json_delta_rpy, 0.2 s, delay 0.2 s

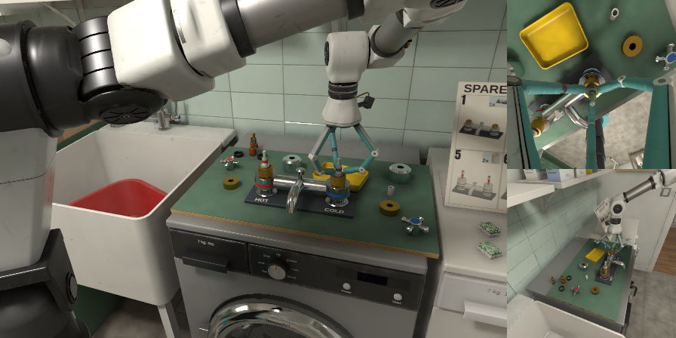R 209 -620 937, 0 0 -100, -97 24 0, 21, tips 0 -16 168, 15 9 167, -15 9 167. Base. Camera -461 -253 1383, 85 -21 -48, -27 -96 -6

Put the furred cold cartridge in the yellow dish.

{"arm": {"grip": 0.04, "thumb": {"thumb_x": 0.0, "thumb_y": 3.3, "thumb_z": 0.0}, "index": {"index_x": -2.4, "index_y": -2.2, "index_z": 0.0}, "middle": {"middle_x": 2.4, "middle_y": -1.2, "middle_z": 0.0}}}
